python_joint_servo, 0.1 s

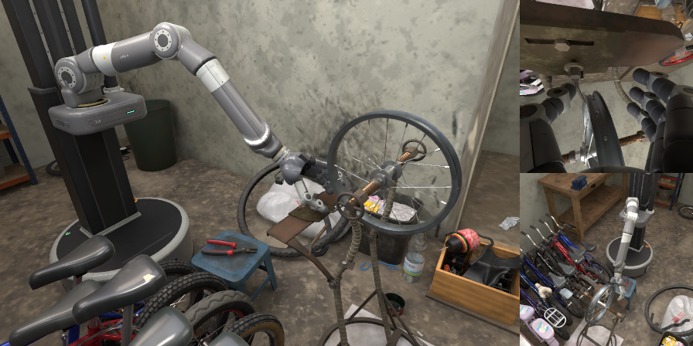R joints -25 71 -12 70 -21 -15 -36, 888 279 604, 73 26 -63, -16 97 20, 83, tips 0 -59 175, 30 47 178, 0 47 178, -30 47 178. Torso joints 577. Camera 1278 -492 1125, -58 68 -46, 78 63 -6
arm.servo_j([-0.443, 1.238, -0.206, 1.223, -0.372, -0.261, -0.637])
arm.gripper.move(0.083)
arm.move_thumb(0.000, -0.059, 0.175)
arm.move_index(0.030, 0.047, 0.178)
arm.move_middle(0.000, 0.047, 0.178)
arm.move_ring(-0.030, 0.047, 0.178)
torso.move(0.577)

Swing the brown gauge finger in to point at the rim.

arm.servo_j([-0.631, 1.256, -0.445, 1.306, -0.059, -0.384, -0.649])
arm.gripper.move(0.072)
arm.move_index(0.030, 0.035, 0.178)
arm.move_middle(0.000, 0.035, 0.178)
arm.move_ring(-0.030, 0.035, 0.178)
